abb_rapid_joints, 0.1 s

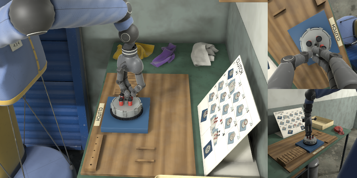R joints 122 27 -117 116 -68 20 15, 675 -80 930, 1 0 -100, -94 33 -1, 0, tips 0 -10 176, 15 7 178, -15 10 178. Torso joints 554. Base. Camera 1049 -1318 1805, -23 80 -56, 96 26 -3
MoveAbsJ [122.4,27.4,-116.6,115.9,-67.9,20.4,15.4], vmax, fine, tool0;
g_MoveTo 0.0;
Set_thumb [0.0,-10.0,175.9];
Set_index [15.2,7.5,177.8];
Set_middle [-15.2,9.8,177.8];
Set_torso [554.0];
Set_base [0.0,0.0,0.0];

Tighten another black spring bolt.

MoveAbsJ [121.2,28.0,-114.6,116.1,-69.9,19.9,40.2], vmax, fine, tool0;
g_MoveTo 0.3;
Set_thumb [0.0,0.0,170.6];
Set_index [15.2,0.3,174.4];
Set_middle [-15.2,1.9,174.3];
Set_torso [553.0];
